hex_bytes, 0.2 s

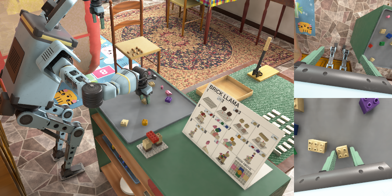R -13 1008 1258, 13 98 14, 72 0 -69, 43. L -315 719 1689, 0 100 0, 54 0 -84, 110. Base. Camera 1036, 0 62 78, 100 0 0

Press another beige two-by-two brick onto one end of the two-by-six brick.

80380180C8008008009BC800800800800800800000800800800
